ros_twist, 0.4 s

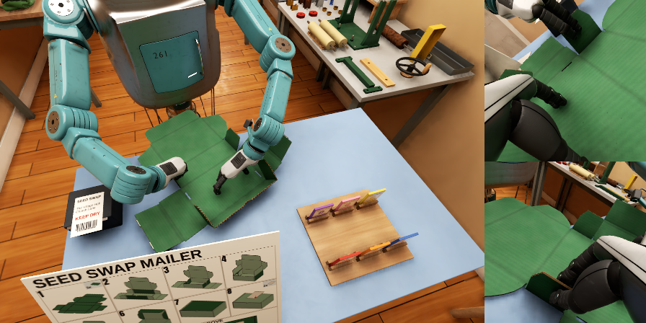R 481 -167 56, -33 -8 -94, -22 98 -1, 1, tips 15 37 125, 21 53 126, 4 53 126. L 565 -4 14, -4 -4 -100, -14 99 -3, 96, tips 16 12 123, 21 -101 126, 8 -105 123. Base. Camera 911 -161 667, -50 28 -82, 49 87 0

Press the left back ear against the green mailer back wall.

right_twist: {linear: {x: 0.008, y: 0.003, z: 0.006}, angular: {x: 0.00, y: 0.00, z: 0.00}}
right_gripper: {position: 0.000}
right_thumb: {thumb_x: 0.010, thumb_y: 0.076, thumb_z: -0.044}
right_index: {index_x: -0.007, index_y: -0.054, index_z: -0.032}
right_middle: {middle_x: 0.002, middle_y: -0.021, middle_z: -0.016}
left_twist: {linear: {x: 0.000, y: 0.000, z: 0.000}, angular: {x: 0.00, y: 0.00, z: 0.00}}
left_gripper: {position: 0.085}
left_thumb: {thumb_x: 0.002, thumb_y: -0.001, thumb_z: -0.001}
left_index: {index_x: 0.000, index_y: 0.003, index_z: -0.001}
left_middle: {middle_x: 0.000, middle_y: 0.000, middle_z: 0.000}
cmd_vel: {linear: {x: 0.000, y: 0.000}, angular: {z: 0.000}}
